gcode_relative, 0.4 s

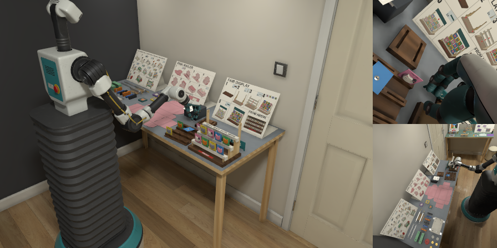R 564 -329 947, 6 -20 -98, 100 -1 6, 13, tips 15 33 124, 23 61 125, 7 61 125, -10 41 66, -21 39 59. Base. Camera -744 -1406 1798, 67 58 -47, 66 -76 0

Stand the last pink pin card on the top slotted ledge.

G91 G1 X54.8 Y2.4 Z-41.9 A-6.3 B0.6 C0.0 S13.2
